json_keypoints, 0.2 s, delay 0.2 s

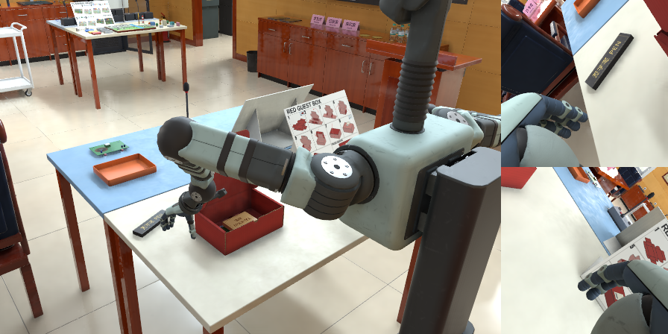R 405 -418 949, 8 3 -100, 97 25 8, 64, tips 12 1 104, 20 77 106, 5 78 105, -9 34 55. L 534 265 897, 1 -1 -100, -96 -27 0, 75, tips 13 5 105, 18 -84 106, 3 -83 105, -11 -84 103. Base. Camera -381 788 1629, 68 -58 -45, -64 -77 2
{"right": {"points": [395.3, -421.5, 1068.1, 364.1, -428.3, 945.1, 445.3, -407.6, 952.0], "thumb": [12.1, 0.9, 104.2], "index": [20.1, 77.4, 105.5], "middle": [5.4, 77.7, 104.9], "ring": [-8.7, 33.8, 55.2]}, "left": {"points": [533.6, 266.3, 1017.4, 488.5, 252.3, 897.2, 580.4, 278.0, 897.6], "thumb": [13.1, 4.6, 104.8], "index": [17.5, -83.5, 105.8], "middle": [3.4, -83.5, 105.4], "ring": [-10.5, -83.9, 102.6]}, "base": [0.0, 0.0, 0.000]}

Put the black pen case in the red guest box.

{"right": {"points": [395.4, -421.7, 1067.8, 364.1, -428.6, 944.8, 445.4, -407.8, 951.7], "thumb": [12.1, 1.4, 104.2], "index": [20.1, 77.6, 105.5], "middle": [5.4, 77.5, 105.0], "ring": [-8.7, 33.8, 54.7]}, "left": {"points": [623.4, 284.7, 1008.0, 579.7, 268.0, 887.6, 669.5, 300.5, 888.4], "thumb": [13.2, 4.1, 104.8], "index": [17.4, -83.0, 105.9], "middle": [3.4, -83.8, 105.4], "ring": [-10.5, -84.0, 102.5]}, "base": [0.0, -0.1, 0.000]}
